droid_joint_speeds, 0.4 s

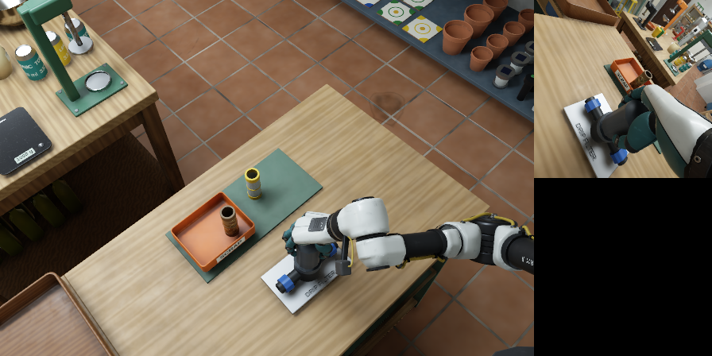R joints 5 39 121 23 -86 33, 447 -380 984, 1 2 -100, 96 -28 1, 48, tips 10 16 124, 23 77 126, 5 81 126, -14 72 122, -27 73 109. Torso joints 403. Base. Camera 472 69 2012, 6 -53 -84, -100 -3 -5

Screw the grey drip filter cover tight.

[0.00, 0.00, 0.00, 0.00, 0.00, 0.00, 0.35, 0.006, -0.019, 0.000, -0.004, 0.020, 0.000, -0.002, 0.016, -0.002, 0.002, 0.034, 0.000, 0.000, 0.024, 0.000, 0.000, 0.000, 0.000, 0.000]
